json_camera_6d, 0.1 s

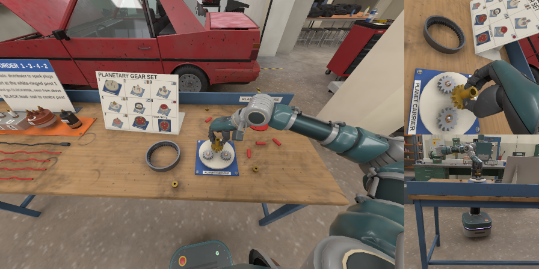R 66 29 556, 0 67 74, -85 -39 36, 12, tips 15 33 124, 24 61 126, 6 58 125, -11 43 56, -22 42 51. Base. Head -9 48. Camera 1391, 0 -67 -74
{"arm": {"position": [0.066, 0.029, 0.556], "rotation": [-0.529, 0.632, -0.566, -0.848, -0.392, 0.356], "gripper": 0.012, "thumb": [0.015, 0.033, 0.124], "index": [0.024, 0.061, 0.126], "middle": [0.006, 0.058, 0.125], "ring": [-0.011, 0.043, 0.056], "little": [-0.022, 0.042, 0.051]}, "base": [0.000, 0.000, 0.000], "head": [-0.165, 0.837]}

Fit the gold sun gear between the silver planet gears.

{"arm": {"position": [0.066, 0.028, 0.557], "rotation": [-0.529, 0.632, -0.566, -0.848, -0.392, 0.355], "gripper": 0.000, "thumb": [0.017, 0.053, 0.117], "index": [0.022, 0.048, 0.121], "middle": [0.005, 0.050, 0.122], "ring": [-0.011, 0.044, 0.055], "little": [-0.021, 0.041, 0.052]}, "base": [0.000, 0.000, 0.000], "head": [-0.165, 0.837]}
